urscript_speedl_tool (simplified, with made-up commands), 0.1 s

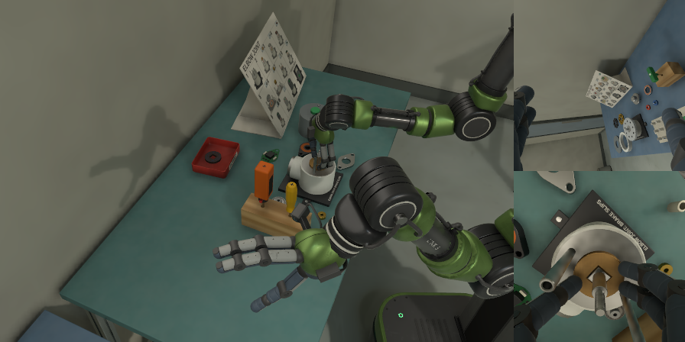R 190 955 1031, 0 100 -2, 39 -2 -92, 37, tips 0 -26 145, 12 28 146, -12 27 147. L -17 576 360, -92 32 -23, 31 95 8, 126, tips 0 75 145, 12 -74 147, -12 -74 147. Base. Camera 1888, 0 70 72, 100 0 0

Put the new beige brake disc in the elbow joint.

right: speedl(in_tool([0.000, 0.000, 0.000, 0.00, 0.00, 0.00]), a=5)
right: rq_move(152)
right: set_thumb([0.000, -0.019, -0.003])
right: set_index([0.000, 0.013, -0.002])
right: set_middle([0.000, 0.013, -0.002])
left: speedl(in_tool([0.000, 0.000, 0.000, 0.00, 0.00, 0.00]), a=5)
left: rq_move(0)
left: set_thumb([0.000, 0.000, 0.000])
left: set_index([0.000, 0.000, 0.000])
left: set_middle([0.000, 0.000, 0.000])
set_base([0.000, 0.000, 0.00])
